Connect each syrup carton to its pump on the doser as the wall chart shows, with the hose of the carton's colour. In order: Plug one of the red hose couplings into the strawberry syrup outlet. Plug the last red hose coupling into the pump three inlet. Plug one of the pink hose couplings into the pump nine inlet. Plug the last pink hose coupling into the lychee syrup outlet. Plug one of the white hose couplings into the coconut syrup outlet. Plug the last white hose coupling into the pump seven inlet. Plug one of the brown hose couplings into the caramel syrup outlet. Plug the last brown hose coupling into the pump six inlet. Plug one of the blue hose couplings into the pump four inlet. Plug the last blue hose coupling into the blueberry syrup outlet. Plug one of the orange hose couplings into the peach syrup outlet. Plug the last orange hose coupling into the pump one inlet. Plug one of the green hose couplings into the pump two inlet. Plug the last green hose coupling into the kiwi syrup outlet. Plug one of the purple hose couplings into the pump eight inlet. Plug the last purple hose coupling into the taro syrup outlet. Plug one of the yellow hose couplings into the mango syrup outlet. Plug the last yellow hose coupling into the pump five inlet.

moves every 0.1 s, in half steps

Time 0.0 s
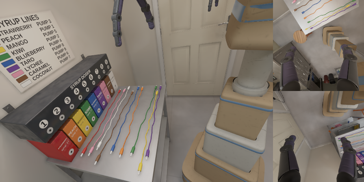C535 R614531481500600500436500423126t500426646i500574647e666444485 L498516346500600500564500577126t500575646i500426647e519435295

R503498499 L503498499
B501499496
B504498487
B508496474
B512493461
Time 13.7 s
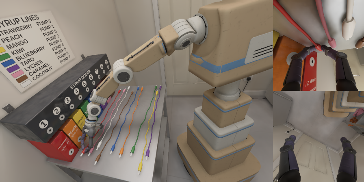C535 R675579489500600500403500475126t500426646i500574647e715484457 L395646345457577453576503435011t500514646i500486646e471561382

Lt500485493
Lt500485493i500522490
hold
L503494499
L503488499
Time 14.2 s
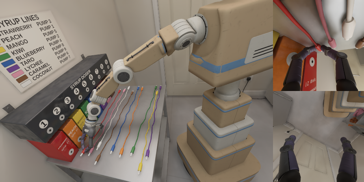C535 R675579489500600500403500475126t500426646i500574647e715484457 L395647345457577453576503435010t500513645i500487646e471561382

L503484499
L503482499
L503486499
L503490497
hold
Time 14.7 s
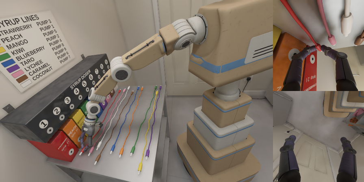C535 R675579489500600500403500475126t500426646i500574647e715484457 L395644345457578453576503435010t500513645i500487645e470557381

hold
L503494499
L503486499t500477488i500532482
L503478497503504499500t500471482i500540473
L501474490505514498500t500470482i500540473
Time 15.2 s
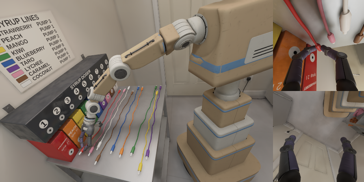C535 R675579489500600500403500475126t500426646i500574647e715484457 L395642344457578454575503434008t500513645i500488645e469553379

L502472484510522497500i500540473
L499476478513530494500
L499478474513534492500
L503478473512534491500
L506472470510536491500
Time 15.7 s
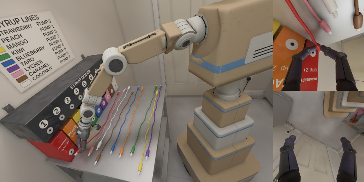C535 R675579489500600500403500475126t500426646i500574647e715484457 L394637340452583473556506418008t500512645i500488645e470541369

L511464470508536488500
L515454469507538487500
L523444472500536487500
L528436476494536487500e505454491
L529436491486532491500
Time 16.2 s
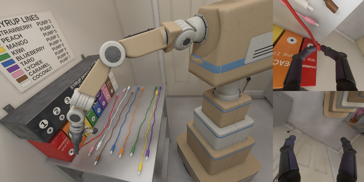C535 R675579489500600500403500475126t500426646i500574647e715484457 L398625333455589490527503404008t500512645i500488645e471532365

L530440506479528493500
L526452524473522497500
L523468531468520499500
L522486529468520501500
L519496519467520503500
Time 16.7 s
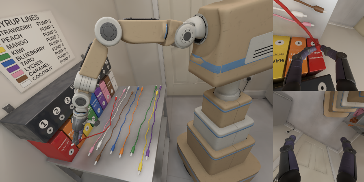C535 R675579489500600500403500475126t500426646i500574647e715484457 L404615338454586478506478403008t500512645i500488645e472515372

L517508506469522504500
L515518495473524505500
L512526485476526507500
L505532480478528507500
L501540479479532505500
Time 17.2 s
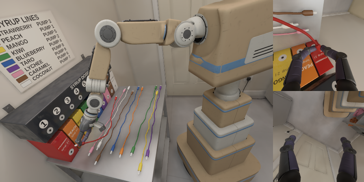C535 R675579489500600500403500475126t500426646i500574647e715484457 L406620337445578469489456411008t500512645i500488645e470519375

L493544483481532506500
L485548488485532507500
L477550492487530508500
L471542498492524506500
L468532501494518504500
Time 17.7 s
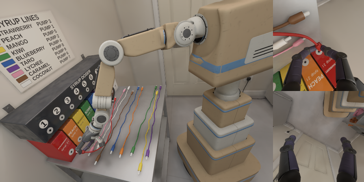C535 R675579489500600500403500475126t500426646i500574647e715484457 L401634334433570476467442426008t500512645i500488645e469535371

L473518503497510503500
L482506504499504502500
L490500503
L497498501
hold
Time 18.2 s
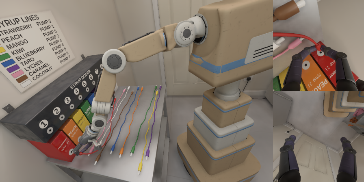C535 R675579489500600500403500475126t500426646i500574647e715484457 L396637335431569478464440428008t500512645i500488645e470541369

hold
hold
hold
L493498502497508497500
L486498504494514492500
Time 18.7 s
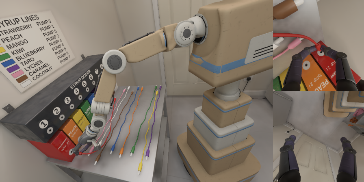C535 R675579489500600500403500475126t500426646i500574647e715484457 L395638335431570479460440430008t500512645i500488645e470542369

L482498504
L482496504499504497500
L483496505
L483496505
L483496505
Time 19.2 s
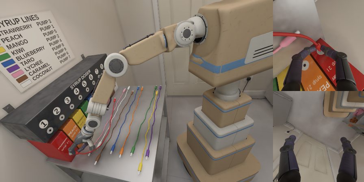C535 R675579489500600500403500475126t500426646i500574647e715484457 L390638337432571481457440432008t500512645i500488645e470545368

L486496504
L486496504
L486496504
L490498503
L488496504
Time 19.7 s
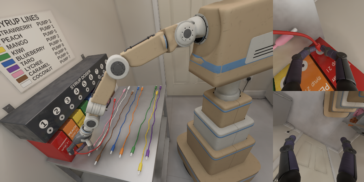C535 R676579489500600500403500475126t500426646i500574647e715484457 L388638337433571480457440432008t500512644i500487645e471547368

L483496505
L479496505
L472498507
L469498508i500541472
L474498508
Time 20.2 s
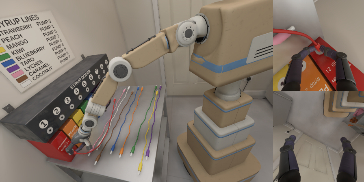C535 R676579489500600500403500475126t500426646i500574647e715484457 L386637337433572480457440432007t500510643i500487645e471551368

hold
L490500505
L497500501
L504498499
L509498499
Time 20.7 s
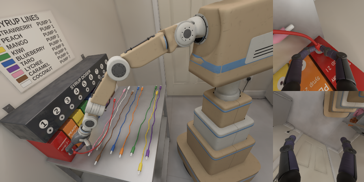C535 R675579489500600500403500475126t500426646i500574647e715484457 L386637338432571480457440432007t500511644i500487645e471549368

L509498499
L509498499
hold
hold
Lt500485493i500523489
L509496499t500500499i500501500
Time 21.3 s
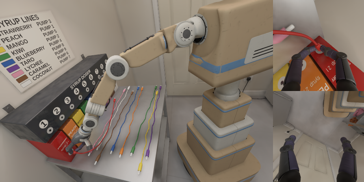C535 R675579489500600500403500475126t500426646i500574647e715484457 L386637338432571481457440432008t500512644i500487646e471548368

L515490501t500502500i500498500
L522484504501502498500t500503500i500496500
L530474513501504496500t500510501i500489500
L538466524502504494500t500514501i500486500
L548464544501508490500t500512501i500489500
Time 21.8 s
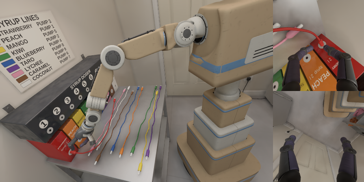C535 R675579489500600500403500475126t500426646i500574647e715484457 L393632342434573483454442433033t500524645i500475646e469538370

L557466562503514486500t500507501
L560478576504518482500
L559492584507522479500
L552506593513528481500t500501500
L545512596517530483500
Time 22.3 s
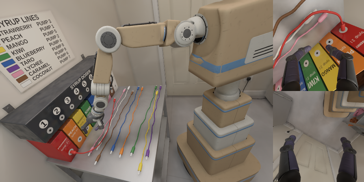C535 R675579489500600500403500475126t500426646i500574647e715484457 L408630364444583500433455441041t500529646i500471646e470522375

L535510599520530486500
L530506602524530487500
L529502605527528490500
L527500603529526491500
L530500602529526491500
